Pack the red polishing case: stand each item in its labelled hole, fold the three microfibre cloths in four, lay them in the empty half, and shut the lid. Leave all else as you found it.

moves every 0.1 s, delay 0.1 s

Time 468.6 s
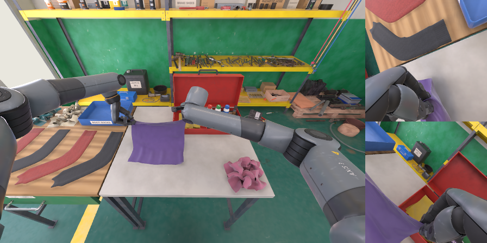C542 R500622386501600500477501597000t517545623i524553626m506542622r486543556e579576307 L433623384574567509559430541000t519454623i524445626m506460620r486457557e410546302 E500542

R501514510500502500500 L499514511503499500500
R501514510500502500500 L499514511503499500500
R501514511500503500500 L499513510504500500500
R500512510e491501502 L499512509
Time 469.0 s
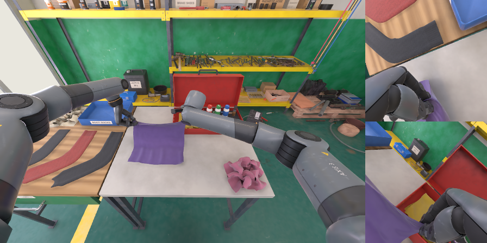C542 R500629390501600499480501598000t517545623i524553626m506542622r486543556e575578308 L433629388574566511559428538000t519454623i524445626m506460620r486457557e413552305 E500542

R501510508501502500500e494500501 L499510508502500501500
R501507505 L500507505502500501500
R501505503 L500504503
hold
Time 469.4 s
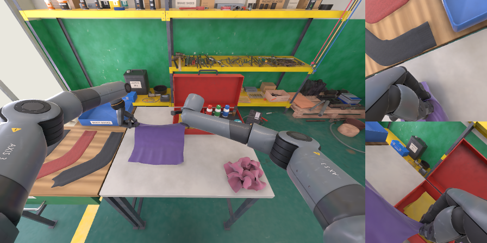C542 R500633393501600499482501598000t517545623i524553626m506542622r486543556e572579308 L433634391573567513559428536000t519454623i524445626m506460620r486457557e417556306 E500542

L499500500
hold
R501500500
hold
R501500498 L499500498501500500500
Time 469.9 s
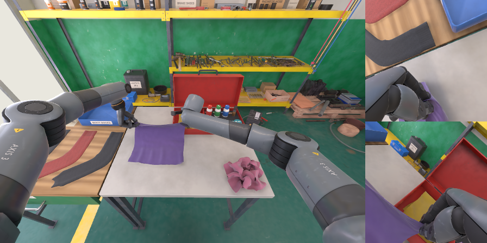C542 R500634393500600500482500598000t517545623i524553626m506542622r486543556e572579308 L433634392573567513559428536000t519454623i524445626m506460620r486457557e417556306 E500542

R500501496500501500500 L499501497501501500500
R500502492 L498502494501502500500
R500503488 L498504490502503500500
R499504485e505502499 L498504487502504500500e483489492
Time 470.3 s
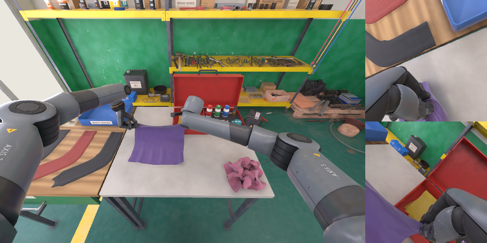C542 R500635390500600500483500599000t517545623i524553626m506542622r486543556e574580307 L433635389574567513560427533000t519455623i524445626m506460620r486457557e413554304 E500542

R499504483e510504495 L498503485502505500500
R500504483 L498502484502505500500
R500503483 L498502483502505500500
R499502482 L498501484502505500500
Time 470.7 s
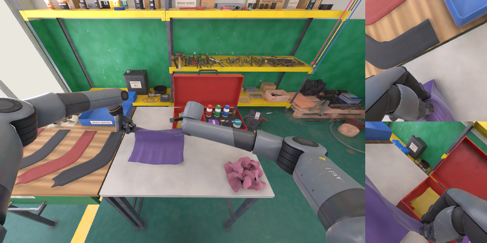C542 R499636382500600500483500599000t517545623i524553626m506542622r486543556e578582305 L433637382574566509563426525000t519455623i524445626m506460620r486457557e406550300 E500542

R499501482500499500500 L498501484502504500500
R499501482 L498501484502504500500
R499501482500499500500 L498501483502505500500
R499502482 L498502484502505500500
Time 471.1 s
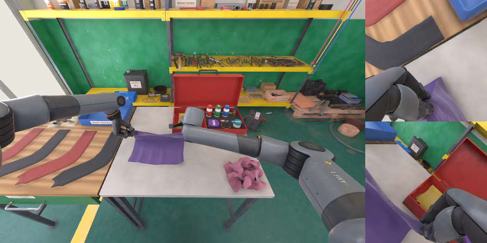C542 R499636375500600500482500598000t517545623i524553626m506542622r486543556e582584303 L432637375575566506564426519000t519455623i524445626m506460620r486457557e399547295 E500542

R499503483500499500500 L499504485502505500500e491493491
R499505483 L499506485502505500500e492493491
R499507484499498500500 L499506486502505500500
R499508484e506502496 L499508486502505500500
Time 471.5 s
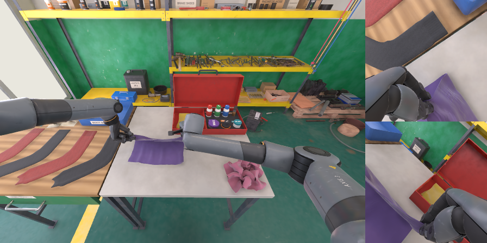C542 R499639366500600500480500598000t517545623i524553626m506542622r486543556e585586301 L432640368575566502566426511000t519454623i524445626m506460620r486457557e396545291 E500542

R499508485500499500500e505502496 L498508486502504500500
R499510485500499499500e504505495 L499509487502504500500
R499511485500499499500e504506495 L499509487502505500500
R499511486500499500500 L499510488502505500500
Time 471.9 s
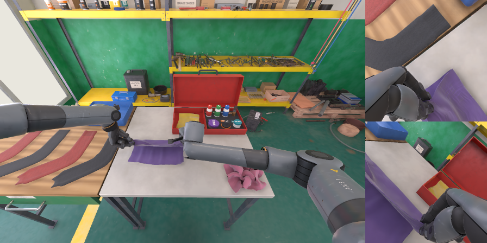C542 R498643360500600500478500598000t517545623i524553626m506542622r486543556e587587299 L432644363575567499566425504000t519454623i524445626m506460620r486457557e393545288 E500542

R500512487500499500500 L499510489502504500500
R500513488 L499511489502504500500
R500512488 L500511489502504500500
R500511489 L500510490502503500500
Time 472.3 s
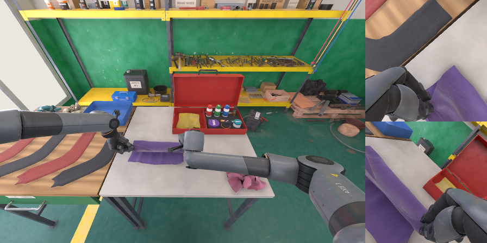C542 R498648355500600500478500597000t517545623i524553626m506542622r486543556e588591296 L432649358575567497567425499000t519454623i524445626m506460620r486457557e391546286 E500542

R501510491 L500508492502502500500
R500508494 L499505494501502500500
R500505496 L499503496
hold
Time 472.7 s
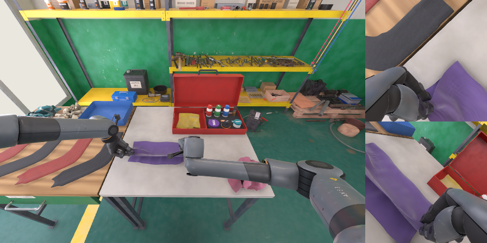C542 R498652352500600500478500597000t517545623i524553626m506542622r486543556e589593295 L432651356574567496567425496000t519454623i524445626m506460620r486457557e390546285 E500542

hold
L500500500
R501500500
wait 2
R500500499500499500500
R500501499 L500500499
R501503497 L500501497
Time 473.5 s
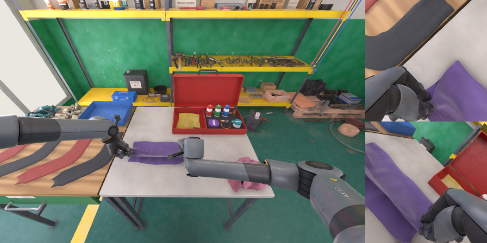C542 R498652352500600500477500597000t517545623i524553626m506542622r486543556e589593294 L432651355574567496567425496000t519454623i524445626m506460620r486457557e390546285 E500542

R500505495 L499502496
R500506494 L499503496
R500506495 L500503496500501501500
R500505496499499500500 L500502497
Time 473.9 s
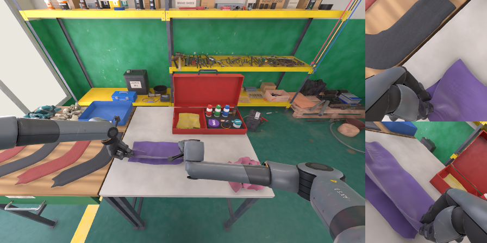C542 R498654350500600500477500597000t517545623i524553626m506542622r486543556e589594293 L432653354574567496567426496000t519454623i524445626m506460620r486457557e390546285 E500542

L500500498
R500501499
hold
hold
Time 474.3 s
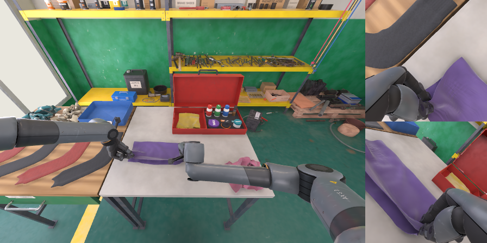C542 R498655349500600499476501597000t517545623i524553626m506542622r486543556e589594293 L432653353574567495567426496000t519454623i524445626m506460620r486457557e389546285 E500542

Ri498479490 Li498523491
Rt504524487i499484493m500495495r500499502 L500500500t502476487i498520492m500502497r500500501
Rt501503497i500500499m500511502r500499505 Lt500496496i500505497m500489502r500501505
Rt500484501i501511499m500525505r500497507 Lt498513500i501495499m500481503r500502507
Rt500479502i501514500m500520504r500499506 Lt498517501i501489499m500475506r500501506
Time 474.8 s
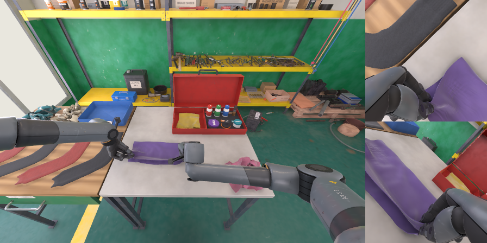C542 R498655349500600499476501597000t517545622i524555626m506547621r487542560e589594293 L432653353574567495567426496000t519455622i524444626m506459618r487458560e389546285 E500542

Rt499477502i501515499m500515502r500499505 Lt497520502i501489498m500474507r500501505
Rt500490500i501507499m500506499r500500504 Lt498512501i501493499r500501504
Rt500498499i500501499 Lt500503500i500499499m500497500
Rt500502500i500498500 Lt500498500i500501500r500500501
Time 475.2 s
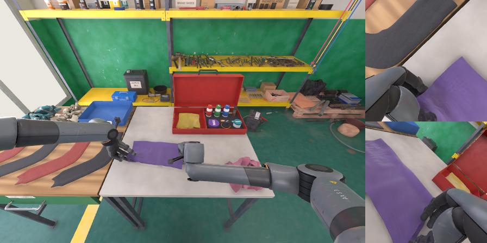C542 R498655349500600499476501597028t517524623i526569624m506567624r487541567e589594293 L432653353574567495567426496025t516474623i525433624m506432625r487460567e389546284 E500542

Lm500503499
Lm500502500
Li500501500
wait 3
R500499499 L498499499
R501497498 L496499499
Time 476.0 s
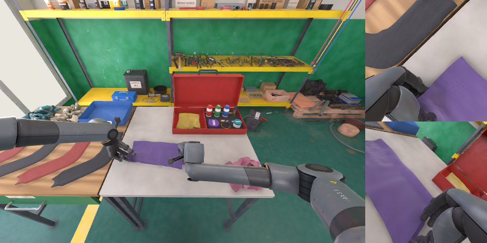C542 R498655349500600499476501597026t517525624i525568625m506568624r487541567e589594293 L432653353574567495567426496020t516472623i525435624m506435625r487460567e389546284 E500542

R501493496501500500500 L492498498
R501491495e504495501 L488496498
R502489495500499500500 L485494498
R502487495500498500500 L484493497
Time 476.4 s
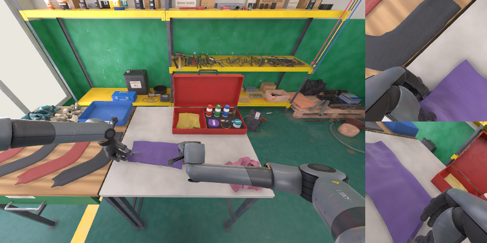C542 R499651347500600500475500597026t517525624i525568625m506568624r487541567e591592293 L427651352574567495567426496020t516472623i525435624m506435625r487460567e387545282 E500542

R503488497500496500500 L486492497500502501500
R503490499500495499500 L489490497500504503500e498491495
R504492500500495500500 L492489498501505504500
R504492500500495500500 L494489498501505504500
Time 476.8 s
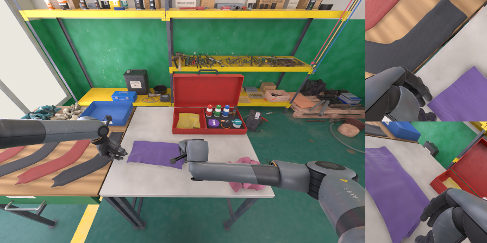C542 R500647346500600500470500595026t517525624i525568625m506568624r487541567e594589293 L422648351572569493569428493020t516472623i525435624m506435625r487460567e386542279 E500542

R503492500500495500500 L495490498501505504500
R503492500500494500500 L495490499501505504500
R503493500500494500500 L496490498501505504500
R504493500500495500500 L496490498501505504500
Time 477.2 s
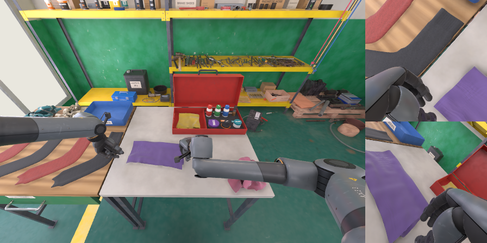C542 R501644346500600501462500592026t517525624i525568625m506568624r487541567e597586293 L419643350566574489573433486020t516472623i525435624m506435625r487460567e385540277 E500542

R504492500500495500500 L495489498501504504500
R504492500500495500500 L495489498500504504500
R503492500500495500500 L495490498500505504500
R503492501500495500500 L495490498501505504500
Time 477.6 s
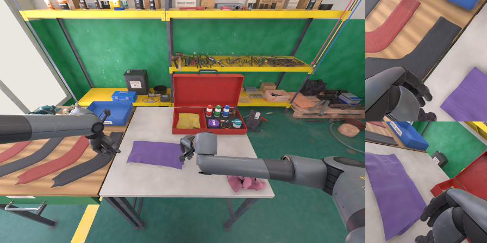C542 R503640346500600501454499589026t517525624i525568625m506568624r487541567e600583292 L416638349560579484576438480020t516472623i525435624m506435625r487460567e384538275 E500542

R503493501500495500500 L496491499501504503500
R503494500500496500500 L497492499501504503500
R502496500500498500500 L498494499
R501498500500498500500 L499497499500501501500
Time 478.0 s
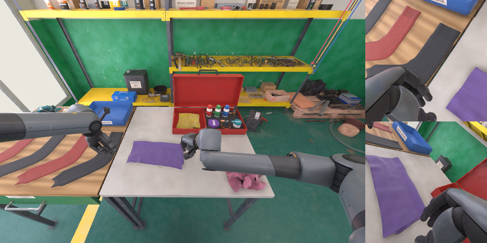C542 R504638347500600501449499586026t517525624i525568625m506568624r487541567e602580292 L415635348556581483577442475020t516472623i525435624m506435625r487460567e384536273 E500542

L499499500500501501500
hold
hold
Rt500497500i500503500m500503500 L500499499500501500500t500504500i500496500m500496500
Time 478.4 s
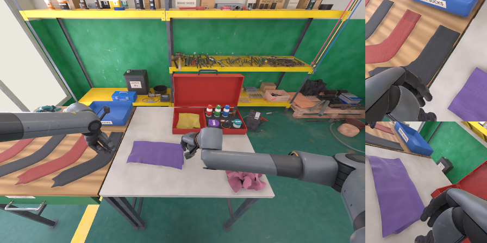C542 R504637347500600501448499585026t517525624i525568625m506568624r487541567e602580292 L414635348555582482578443474020t516472623i525435624m506435625r487460567e384536272 E500542

R498500500500499500500t500492500i501508500m500509500 L500499499501503500500t500508500i501492500m500492500
R496500501500497500500t500487500i501513500m500514500 L499499500502506500500
R494501502500496500500t500485500i501515500m500515500 L498499500503509500500
R492501503499495500500i501510500 L498498499504511500500
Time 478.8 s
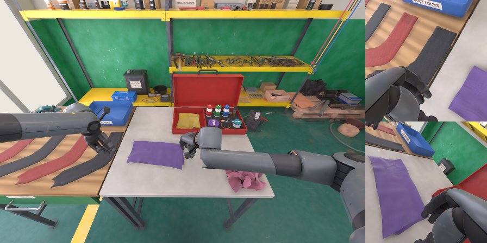C542 R503638347500600501444499583051t517513624i527581625m506582625r487541567e601580293 L414634348553583479575444466035t516479623i526427624m506427625r487460567e383536271 E500542

R492501503500494500500 L498497498504512500500
R492501503500494500500e496495506 L498497499505512500500
R492500503500494500500 L498497499505512500500
R492501503500494500500 L498498499504512501500e498496494
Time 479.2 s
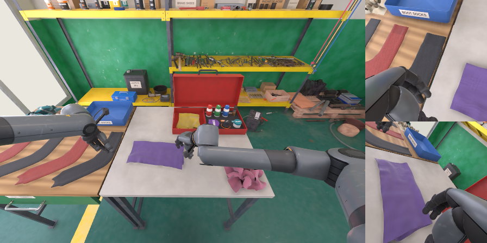C542 R499638349500600500436500577062t517508624i527586625m506586624r487541567e599578296 L413633347547585475566447446036t516479623i526427624m506427625r487460567e382536268 E500542

R491501503500493500500 L499498499504513501500
R492501504500493500500 L498497499505513500500
R492501504500494500500 L498497498505512500500
R491501503500494501500 L498497499505512500500
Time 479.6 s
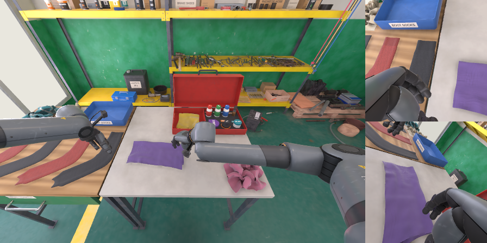C542 R495639350500600500429500571062t517507624i527586625m506586624r487541567e596578298 L412632347542587473556452433036t516479623i526427624m506427625r487460567e380536265 E500542

R492501503500494501500 L498497499504512501500
R492501503500494500500 L498497499504513501500
R492501503500494500500 L498497499504513500500
R492501503500494500500 L498498499505512500500
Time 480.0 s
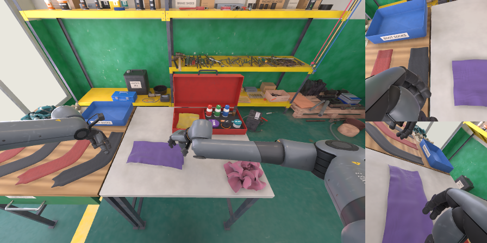C542 R491640351500600500422500563062t517507624i527586625m506586624r487541567e593577300 L410631346535589471540458419036t516479623i526427624m506427625r487460567e379536262 E500542

R492501503500494500500 L498498498505512500500
R491501503500494500500 L499497498504513500500
R491500503500494500500 L499497498504512500500
R492501503500494500500 L498498499504512501500
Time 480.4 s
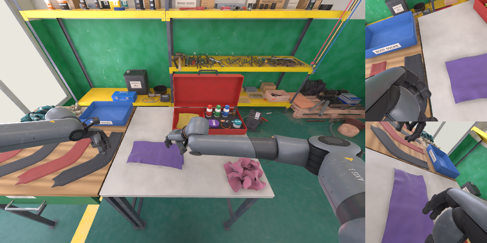C542 R488640353500600500417500556062t517507624i527586625m506586624r487541567e589576303 L410630346529591471526463411036t516479623i526427624m506427625r487460567e379536259 E500542

R492501503500494500500 L498497499505512501500
R492501503500494500500 L498497498505512500500
R492501503500494500500 L498497498504513500500
R491501503500494500500 L498498498504513500500
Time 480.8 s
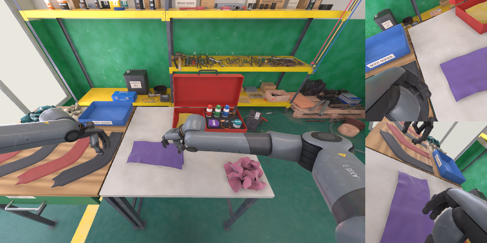C542 R484641354500600500412500548062t517507624i527586625m506586624r487541567e586574305 L409629345522593472508470405036t516479623i526427624m506427625r487460567e378535257 E500542

R492501504500494500500 L498498499504512500500
R492501504500494501500 L498497498504512500500
R492500503500494501500 L498497498505513501500
R492500503500494500500 L498497498505513501500
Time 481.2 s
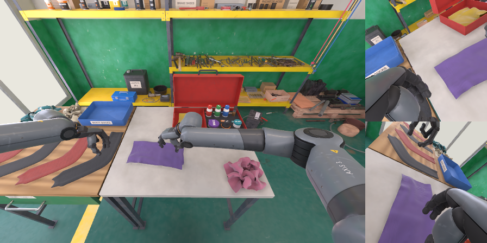C542 R480641355500600500408500538062t517507624i527586625m506586624r487541567e582573307 L407628344515596476487477403036t516479623i526427624m506427625r487460567e377535254 E500542

R491501503500494500500 L498497498504512500500
R492501503500494500500 L498497499504512500500
R492501503500494500500 L498498499504512500500
R492501504500494500500e488495506 L498498498504513500500
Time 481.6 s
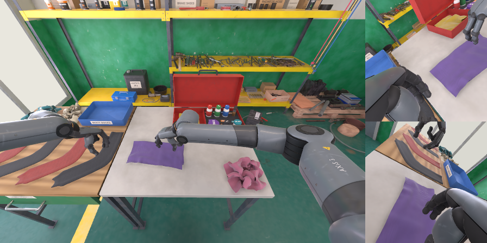C542 R477642357500600500405500530062t517507624i527586625m506586624r487541567e577573309 L406627344511597479471483406036t516479623i526427624m506427625r487460567e377535253 E500542

R491501504500494500500 L498497498505513501500
R491501503500494500500 L498497498505512501500
R491503502500494500500 L498498497504512500500
R490505503500494500500 L498497498504513500500
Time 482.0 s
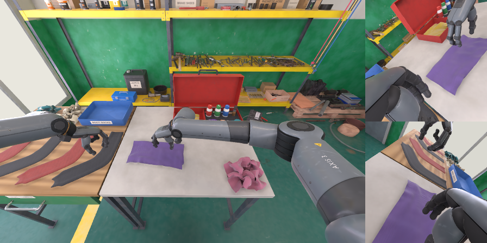C542 R473642358500600500402500521062t517507624i527586625m506586624r487541567e571572311 L405626343507599484454489412036t516479623i526427624m506427625r487460567e377535251 E500542

R488507504500493500500 L498497499504513500500
R487509504500494500500 L498498498504513500500
R487510504500494500500 L498498498504513501500
R488512504500495500500 L497497498504512501500
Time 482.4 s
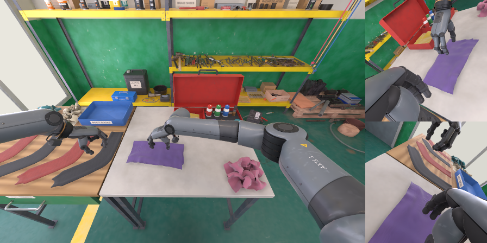C542 R467646360500600499401500511062t517507624i527586625m506586624r487541567e563575312 L404625342503599490437494423036t516479623i526427624m506427625r487460567e377535251 E500542

R489512503500495500500 L498497498504512500500
R490514503500496500500 L498497498504513500500
R492515502501497500500 L498498498504513501500e501497502
R495515501501498500500 L498498498504511501500
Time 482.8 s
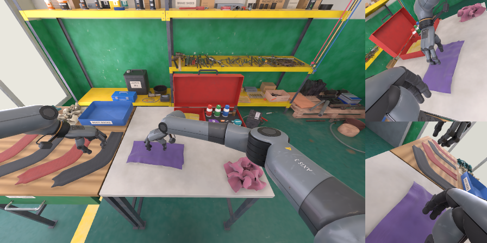C542 R462653361500600499400500505062t517507624i527586625m506586624r487541567e554579311 L403624342501600496423498436036t516479623i526427624m506427625r487460567e377535251 E500542

R498513501 L499498498503509500500
R500509500 L499499498502506500500
R500505500 L499499500502504500500
R501503500 L499499500
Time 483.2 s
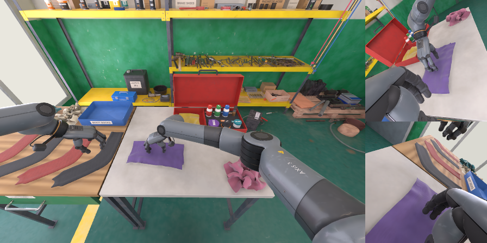C542 R462657361500600500400500504062t517507624i527586625m506586624r487541567e552581310 L402623341500600500417500444036t516479623i526427624m506427625r487460567e377535252 E500542

hold
R500500500
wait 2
R500501500
R500502500
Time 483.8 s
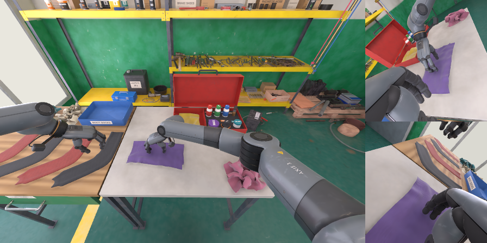C542 R462657361500600500400500504062t517507624i527586625m506586624r487541567e552581310 L402623341500600500417500445036t516479623i526427624m506427625r487460567e377535252 E500542

R500504499
R500505499
R500505500
hold
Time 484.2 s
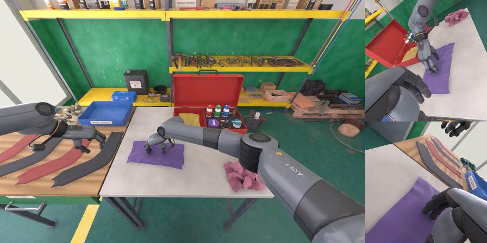C542 R462659361500600500400500504062t517507624i527586625m506586624r487541567e551582309 L402623341500600500417500445036t516479623i526427624m506427625r487460567e377535252 E500542

R501501500
hold
hold
hold
R500502500
hold
hold
Rt500501500
hold
Rm500500501
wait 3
R501503500499499501500
